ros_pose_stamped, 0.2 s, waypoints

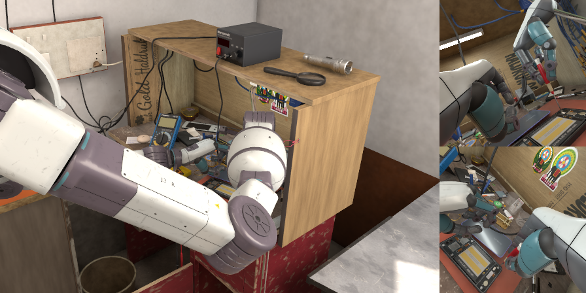R 798 -4 860, -3 8 -100, 83 56 2, 0, tips 22 43 153, 24 69 154, 9 56 79. L 791 97 827, 69 -31 -65, -65 11 -75, 0, tips 24 -45 133, 27 -72 136, 9 -54 92. Base. Camera -74 -853 1592, 58 66 -47, 76 -65 3
right_pose: {position: {x: 0.7984, y: -0.0044, z: 0.8597}, orientation: {x: -0.468, y: -0.883, z: -0.027, w: 0.031}}
right_gripper: {position: 0.0000}
right_thumb: {thumb_x: 0.0215, thumb_y: 0.0431, thumb_z: 0.1529}
right_index: {index_x: 0.0245, index_y: 0.0693, index_z: 0.1544}
right_middle: {middle_x: 0.0088, middle_y: 0.0557, middle_z: 0.0787}
left_pose: {position: {x: 0.7907, y: 0.0972, z: 0.8272}, orientation: {x: -0.556, y: 0.719, z: -0.369, w: 0.197}}
left_gripper: {position: 0.0000}
left_thumb: {thumb_x: 0.0239, thumb_y: -0.0451, thumb_z: 0.1329}
left_index: {index_x: 0.0269, index_y: -0.0718, index_z: 0.1357}
left_middle: {middle_x: 0.0087, middle_y: -0.0541, middle_z: 0.0925}
base: {forward: 0.0000, left: 0.0000, turn_left: 0.000}

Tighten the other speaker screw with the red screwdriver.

right_pose: {position: {x: 0.7972, y: -0.0037, z: 0.8577}, orientation: {x: -0.468, y: -0.883, z: -0.027, w: 0.031}}
right_thumb: {thumb_x: 0.0236, thumb_y: 0.0571, thumb_z: 0.1488}
right_index: {index_x: 0.0263, index_y: 0.0562, index_z: 0.1496}
left_pose: {position: {x: 0.7905, y: 0.0971, z: 0.8271}, orientation: {x: -0.556, y: 0.719, z: -0.368, w: 0.197}}
left_thumb: {thumb_x: 0.0236, thumb_y: -0.0447, thumb_z: 0.1331}
left_index: {index_x: 0.0267, index_y: -0.0721, index_z: 0.1356}
left_middle: {middle_x: 0.0087, middle_y: -0.0541, middle_z: 0.0926}
